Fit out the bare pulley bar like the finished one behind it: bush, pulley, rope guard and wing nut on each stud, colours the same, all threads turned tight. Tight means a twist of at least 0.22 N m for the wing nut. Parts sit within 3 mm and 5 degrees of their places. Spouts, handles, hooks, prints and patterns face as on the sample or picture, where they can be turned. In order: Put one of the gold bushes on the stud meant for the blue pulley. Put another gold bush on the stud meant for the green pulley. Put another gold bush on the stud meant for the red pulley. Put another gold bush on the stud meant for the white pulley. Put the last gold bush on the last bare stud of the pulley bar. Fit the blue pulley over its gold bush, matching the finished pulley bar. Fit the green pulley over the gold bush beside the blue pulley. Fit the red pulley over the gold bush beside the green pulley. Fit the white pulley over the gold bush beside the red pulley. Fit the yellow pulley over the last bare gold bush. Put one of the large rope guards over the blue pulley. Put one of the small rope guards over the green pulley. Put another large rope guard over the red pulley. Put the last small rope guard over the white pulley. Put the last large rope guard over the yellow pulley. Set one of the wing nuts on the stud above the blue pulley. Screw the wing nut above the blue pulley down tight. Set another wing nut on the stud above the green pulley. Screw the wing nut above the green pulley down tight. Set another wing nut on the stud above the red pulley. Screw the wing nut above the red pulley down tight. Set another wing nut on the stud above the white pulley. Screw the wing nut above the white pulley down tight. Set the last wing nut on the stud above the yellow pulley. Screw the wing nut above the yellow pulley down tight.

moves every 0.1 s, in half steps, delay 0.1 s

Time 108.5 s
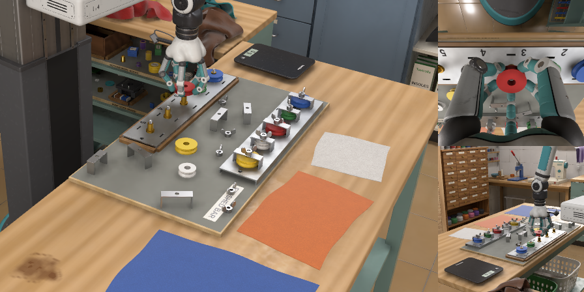C532 R491732692500600500599500516050t500469646i531490646m520528646r480527646l469490646e458574708

hold
R498498500
R498500500
R496502500
R496506500
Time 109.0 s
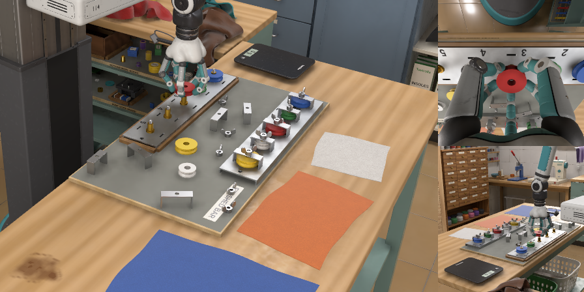C532 R491732692500600500599500516050t500469646i531490646m520528646r480527646l469490646e458574708

R498510500
R498510498
R496510498
R498508500
